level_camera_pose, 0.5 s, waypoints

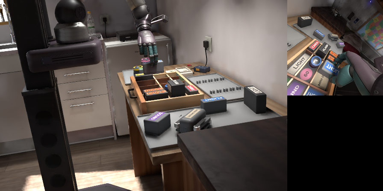R 13 267 1275, 0 100 -2, 12 -2 -99, 35, tips 15 22 124, 24 72 125, 7 72 125, -10 42 56, -22 42 51. Base. Camera 1195, -3 31 95, 100 10 0
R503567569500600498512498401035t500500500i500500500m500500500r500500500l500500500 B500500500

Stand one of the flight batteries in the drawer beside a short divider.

R495579587499600499515500401021t501515497i498492498m500493498r500500501
